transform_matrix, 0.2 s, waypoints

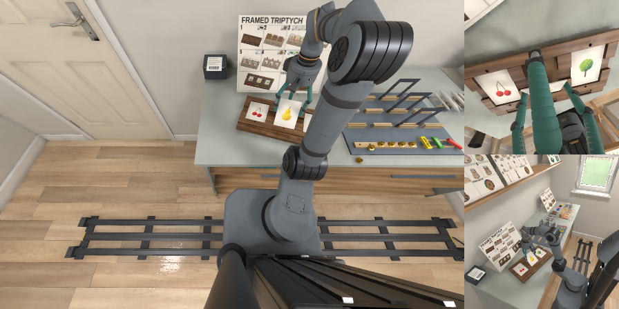R 510 -63 62, -2 -3 -100, 25 -97 2, 105. Base. Camera 4 170 564, 47 1 -89, 3 -100 0
matrix: 0.968 0.250 -0.018 0.510 0.250 -0.968 -0.026 -0.063 -0.024 0.021 -0.999 0.062; gripper: 0.105
base: 0.000 0.000 0.000

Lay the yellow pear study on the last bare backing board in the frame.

matrix: 0.969 0.248 -0.006 0.514 0.248 -0.969 0.004 -0.064 -0.004 -0.005 -1.000 0.050; gripper: 0.102
